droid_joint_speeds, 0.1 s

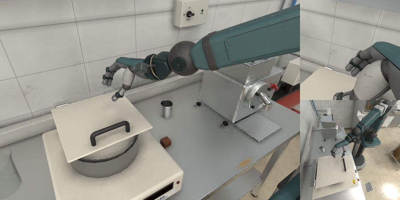R joints 62 3 114 0 37, 368 -504 421, 55 -26 -79, -3 -96 29, 48, tips 15 15 124, 21 78 125, 4 79 126. Torso joints 653. Camera 525 -39 713, -43 -70 -57, -85 52 1

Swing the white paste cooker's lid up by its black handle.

[-0.13, -0.04, 0.79, -1.02, 0.13, 0.50, 0.000, 0.000, 0.000, 0.000, 0.000, 0.000, 0.000, 0.000, 0.000, 0.000]
